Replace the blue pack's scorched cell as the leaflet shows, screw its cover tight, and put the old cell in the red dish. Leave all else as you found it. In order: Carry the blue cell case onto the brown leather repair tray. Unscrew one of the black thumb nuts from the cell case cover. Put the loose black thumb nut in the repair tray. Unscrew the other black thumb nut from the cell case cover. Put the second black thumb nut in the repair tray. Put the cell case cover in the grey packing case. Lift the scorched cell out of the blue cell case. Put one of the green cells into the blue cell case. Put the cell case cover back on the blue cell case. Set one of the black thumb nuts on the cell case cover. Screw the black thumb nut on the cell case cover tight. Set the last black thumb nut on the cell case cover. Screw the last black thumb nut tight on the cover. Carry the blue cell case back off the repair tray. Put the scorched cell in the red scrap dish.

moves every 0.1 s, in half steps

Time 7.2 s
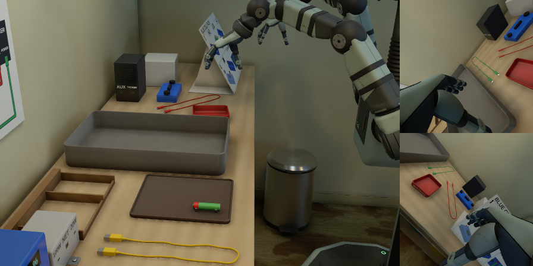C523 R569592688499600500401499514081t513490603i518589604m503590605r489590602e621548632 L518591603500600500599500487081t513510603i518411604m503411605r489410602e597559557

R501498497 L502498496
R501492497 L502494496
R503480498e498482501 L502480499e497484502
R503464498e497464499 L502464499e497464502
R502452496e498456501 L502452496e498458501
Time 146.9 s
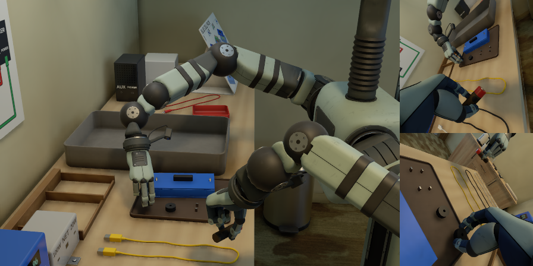C523 R467643491499600500521501402018t513524604i520555605m505555605r491534550e515574557 L512624432500600500567500426005t513473604i513448605m505462553r492463547e580586377

R503494501t501511497i499495499r500501498
Rt501510497i499496499m500495498r500501498
Rt500508497i499497499r500501498
R503494503t500506498i499498499m500496498
R501468504500498500500r500501499
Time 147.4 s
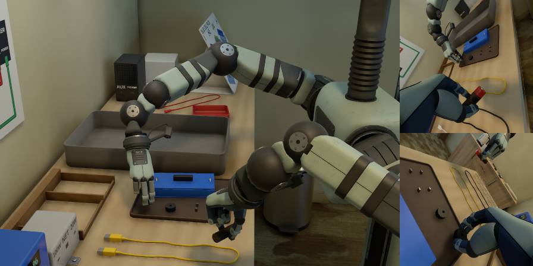C523 R468641491500600500521501402019t513524604i520555605m506555605r491535547e515574557 L512624432500600500567500426005t513473604i513448605m505462553r492463547e580586377

R503444507500490500500t500511497i499496499m499495498
R507442523500470500500t501513497i499495499m499493498
R509454540500448500500
R509472552499430498500i500494499
R511488558499418498500m500493497
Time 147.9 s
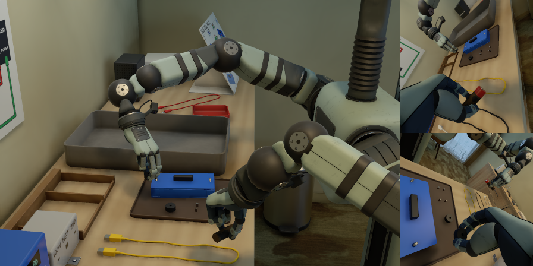C523 R469630500500600500562500421018t514525604i520555605m505555605r491536547e516570553 L512624432500600500567500426005t513473604i513448605m505462553r492463547e580586377

R513496561499414498500
R513498561500416500500t500510497i499496499m500494498
R512500553500426500500t499508498i499497499m500496499e496524467
R512500543499442498500t499507498
R509500522501468497500t499506498i500498499
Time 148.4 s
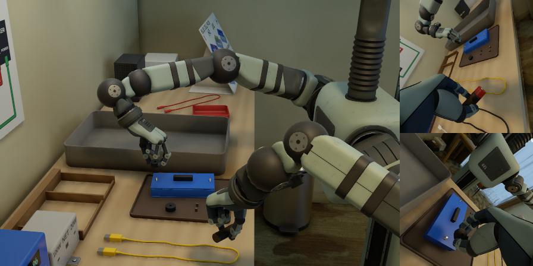C523 R471629513500600499597499476019t513524604i520555605m505555605r491536547e515576545 L512624432500600500567500426005t513473604i513448605m505462553r492463547e580586377

R504500509502488499500
hold
Rt500510497i499496499m500494497
Rt501513496i499495499m500493497
hold
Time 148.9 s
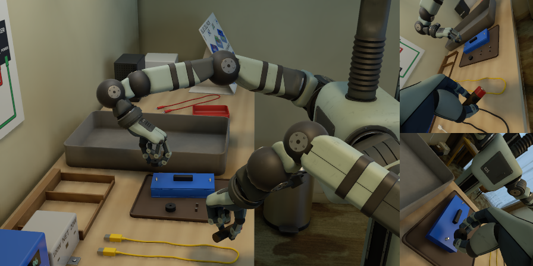C523 R471629513501600500598499479018t513524604i520555605m505555605r491536547e515577544 L512624432500600500567500426005t513473604i513448605m505462553r492463547e580586377

R505500502i499495499
hold
hold
hold
R503504503
R503508503499502503500
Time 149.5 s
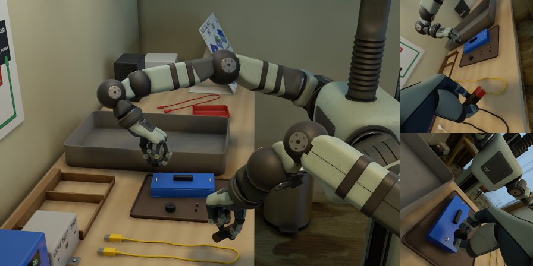C523 R471630513501600500598499479018t513525604i520555605m505555605r491536547e515576544 L512624432500600500567500426005t513473604i513448605m505462553r492463547e580586377

R503510503
R503510503
R505512502
R505510502
R503508503
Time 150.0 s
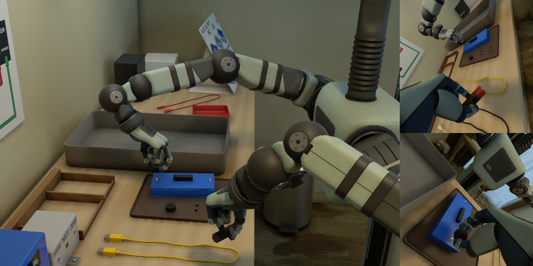C523 R472633513500600500598500478018t513525604i520555605m505555605r491536547e515576545 L512624432500600500567500426005t513473604i513448605m505462553r492463547e580586377

R503510503
R503510503
R503510503 Lt503484494
R503510501
R503510501
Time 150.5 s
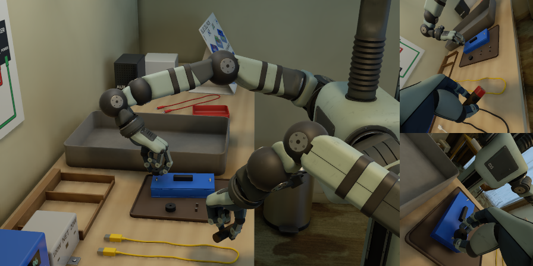C523 R472636514500600500597500478018t513525604i520555605m505555605r491536547e514577545 L512624432500600500567500426005t513473604i513448605m505462553r492463547e580586377

R503510501
R503506503
R505502502
R503500503
hold
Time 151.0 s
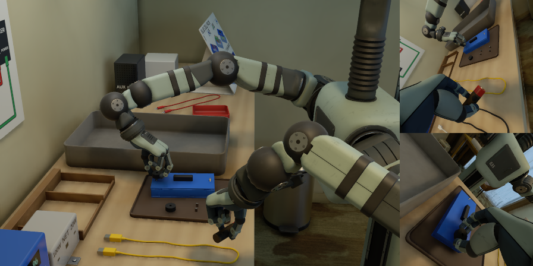C523 R472638514500600500598500478018t513525604i520555605m505555605r491536547e514578545 L512624432500600500567500426005t514472604i513448605m505462553r492463547e580586377

R501500504
R501500504
R501500502
R500500500
R502500499
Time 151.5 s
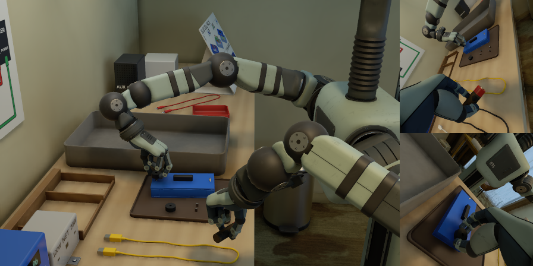C523 R471638514500600500598500478018t513525604i520555605m505555605r491536547e514578545 L512624432500600500567500426005t514472604i513448605m505462553r492463547e580586377

R506502498 Lt501485495
R506502500
R506500504
hold
R502500506
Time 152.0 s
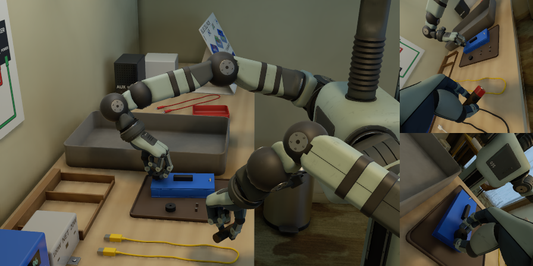C523 R472639514500600500598500478018t513525604i520555605m505555605r491536547e514578545 L512624432500600500567500426005t514473604i513448605m505462553r492463547e580586377

hold
R501502502
Rt499512497
R503502501
hold
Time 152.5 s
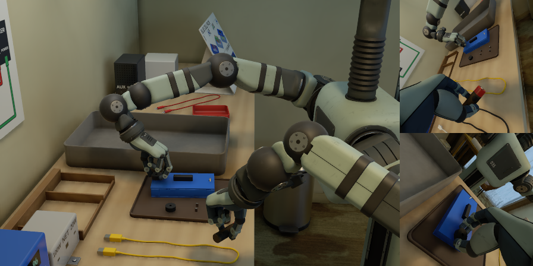C523 R471639514500600500597500478018t512525604i519555605m505555605r491536547e514579545 L512624432500600500567500426005t514473604i513448605m505462553r492463547e580586377

hold
R505500502
hold
Rt500511497i500496499m500494498
R503500501t500510497
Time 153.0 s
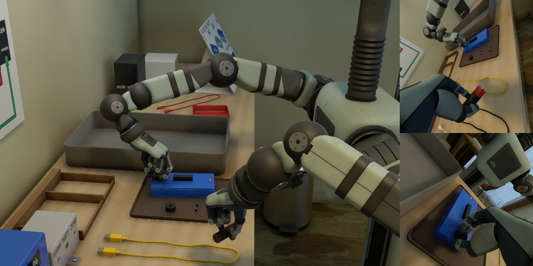C523 R472639514500600500597500478018t512524604i520554605m505555605r491536547e514578545 L512624432500600500567500426005t514473604i513448605m505462553r492463547e580586377

Ri500497499 Lt500484494
Rm500495498
R503500503499504503500
R503502503501540502500t500511497i499496499m500494498
R503504503500580500500t501513497i499495499m500493498
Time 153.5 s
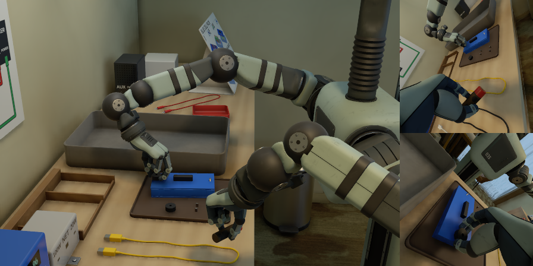C523 R472640514499600500591501458018t512524604i520554605m505555605r491536547e514576548 L512624432500600500567500426005t512472604i513448605m505462553r492463547e580586377

R503504503500596500500
R503504501500600500500
R503504501500602500500i499496499
R503504501500602500500t502510497i499497499m500494498
R503504501500602500500t502509498i500498500m500495499e528490585
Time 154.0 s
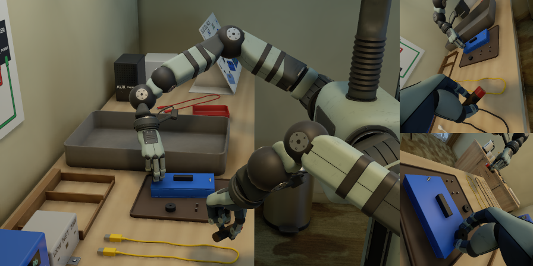C523 R472639514500600501518501402018t512524604i519554605m505555605r491536547e520566572 L512624432500600500567500426005t512472604i513448605m505462553r492463547e580586377

R503504501500602500500t502508498m500496499
R503506503500602500500
R503506501502602499500t502508498i499498499
R503506501502602499500t502506499m500496499
R503506501502602499500i499499500
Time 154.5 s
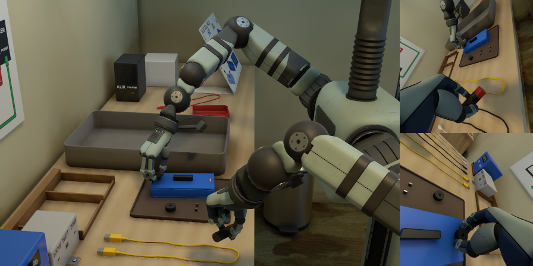C523 R472639513501600501429501430019t512524604i520555605m505556605r491536547e527562583 L512624432500600500567500426005t512472604i513448605m505462553r492463547e580586377

R503506501502602499500t502509498i500497499m500495498e495476446
R503506503502604499500t503511497i500496499m500493498
R503504503502604499500m500494498
R503504501503602501500m500493498
R503504501503602501500t501511497i499495499
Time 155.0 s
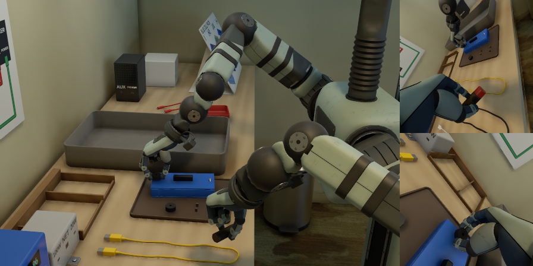C523 R472639513501600500402501518018t514525604i520555605m506556605r491536547e525555560 L512624432500600500567500426005t512472604i513448605m505462553r492463547e580586377

R504504500500600500500t501510497m500494498e501506373
R504504500500568500500t500504499i500498499m500498499e510502404
Rt500499500i500501500m499500500e512496453
R503502503500470500500m500501500
R501504504500424500500t500499500i500501500
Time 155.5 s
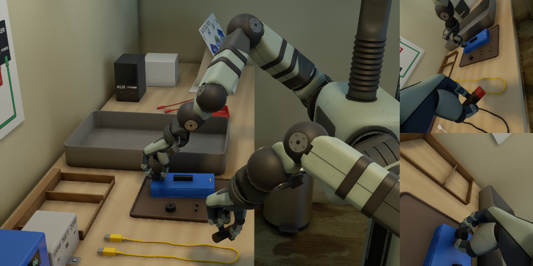C523 R472640513501600500407501538021t514523604i520556605m505557605r491536547e528553545 L512624432500600500567500426005t512472604i513448605m505462553r492463547e580586377

R503502503500402500500t500499500i500501500m500501500
R503500503499398498500t499497500i500503500m500503500
R503498501497396499500t499493500i500506500m500506500r500499502
R501498502498396501500t499492500i499508500m500506500r500499504
R499498503498398501500r500498505
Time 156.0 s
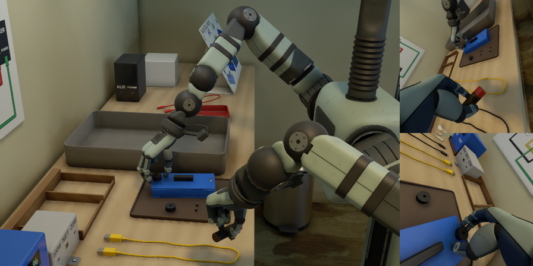C523 R472640514500600502416501445034t513517604i520564605m505563605r491535550e529553572 L512624432500600500567500426005t512472604i513448605m505462553r492463547e580586377

R499498503497398499500i500502500m500502500r500499505
R499498503497396499500r500499504
R499498503498396501500t500499500i500499500r500500503
R499498503498398501500 Lt502485495
R501500502498398501500
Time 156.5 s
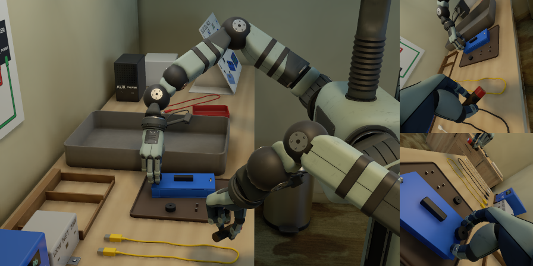C523 R471640514499600501499501400037t512514604i520565605m505564605r491534555e525561577 L512624432500600500567500426005t512473604i513448605m505462553r492463547e580586377

R501500502499398498500
R501498502499398498500
R503498501500398500500
R504498500500400500500t500501500i500499500m500499500
R504498500500400500500
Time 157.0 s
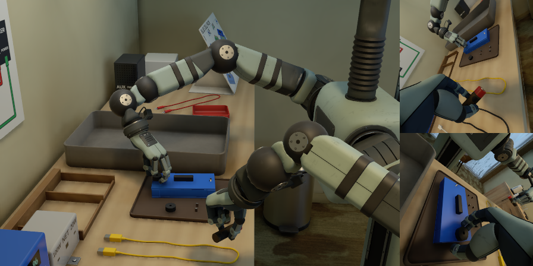C523 R471640513499600500582501443037t512515604i520564605m505564605r491534555e515572557 L512624432500600500567500426005t513473604i513448605m505462553r492463547e580586377

R503498503500404500500t501506500i500497500m500497500
R503498503502438499500t500502500m500498500
R505500502502478499500t500504500m500498500
Rt500499500
R503498503
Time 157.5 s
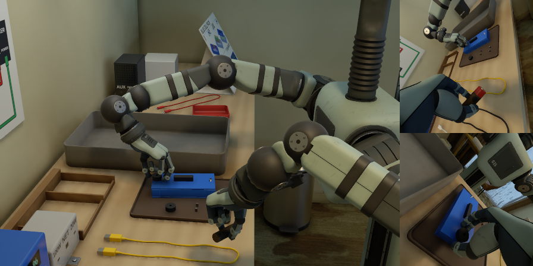C523 R472640513499600500598501478031t513518604i520562605m505561605r491534555e513580547 L512624432500600500567500426005t513473604i513448605m505462553r492463547e580586377

hold
Rt500501500i500499500m500499500
R504498499499500498500t500501500
R505498496t500506500i500497500m500498500r500500499
Rt500502500i500498500r500500501
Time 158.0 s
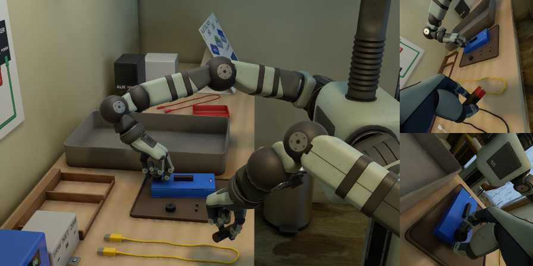C523 R472640512500600500598500478027t513520604i520560605m505560605r491534555e513581546 L512624432500600500567500426005t513473604i513448605m505462553r492463547e580586377

Rt500504500i500495500m500496500
Rt500503500i500495500m500496500r500500501
Rt500502500i500499500m500499500
Rt500508498i500497499m500497499r500500498
Rt501513496i499495498m500495498
Rt501513496i499494498r500500497
